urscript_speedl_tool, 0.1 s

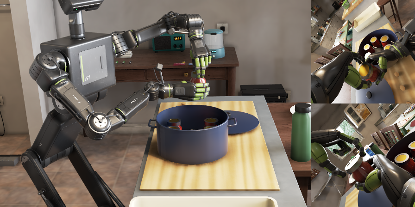R 163 610 1978, 70 11 71, 71 -4 -70, 51, tips 16 12 124, 20 78 125, 4 79 125, -13 81 122, -28 82 110. L 151 552 1967, 2 100 4, -19 -4 98, 65, tips 15 -7 124, 23 -87 125, 6 -87 125, -10 -39 65, -22 -39 59. Base. Camera 1634, -2 33 94, 100 5 0

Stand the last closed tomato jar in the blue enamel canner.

speedl(in_tool([-0.002, 0.006, -0.003, 0.00, 0.00, 0.00]), a=5) # right
rq_move(159) # right
set_thumb([0.000, 0.000, 0.000]) # right
set_index([0.000, 0.000, 0.000]) # right
set_middle([0.000, 0.000, 0.000]) # right
set_ring([0.000, 0.000, 0.000]) # right
set_little([0.000, 0.000, 0.000]) # right
speedl(in_tool([0.001, 0.000, -0.003, 0.01, 0.02, -1.78]), a=5) # left
rq_move(83) # left
set_thumb([0.000, 0.000, 0.000]) # left
set_index([0.000, 0.000, 0.000]) # left
set_middle([0.000, 0.000, 0.000]) # left
set_ring([0.000, -0.010, 0.006]) # left
set_little([0.000, 0.000, 0.000]) # left
set_base([0.000, 0.000, 0.00])
